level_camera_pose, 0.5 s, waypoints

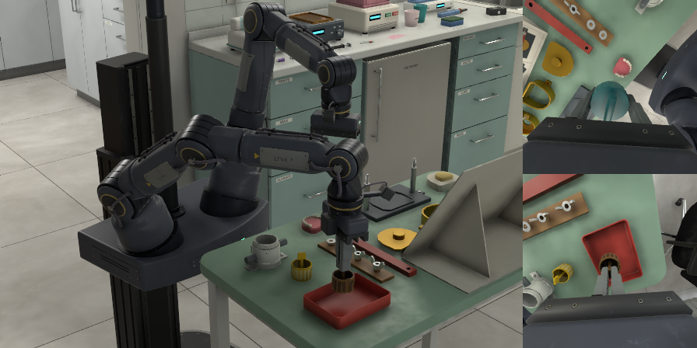R 152 785 1357, 0 100 0, 37 0 -93, 5. L 164 716 1718, 0 100 0, -93 0 36, 61. Camera 1742, -1 40 92, 100 1 0
R538696589500600500537500407005 L541679679500600500407500536061

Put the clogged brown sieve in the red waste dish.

R538704589500600500537500407000 L541679679500600500407500536048
